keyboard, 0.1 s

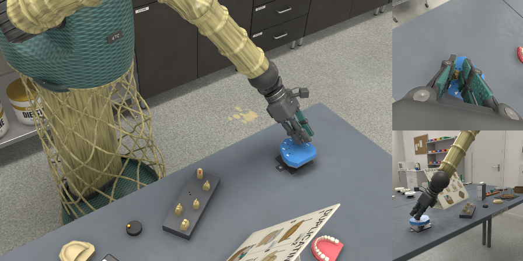R 318 913 927, 57 77 -28, -44 0 -90, 16. Base. Camera 1951, 0 69 72, 100 0 0

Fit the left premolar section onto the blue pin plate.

> f2 x6
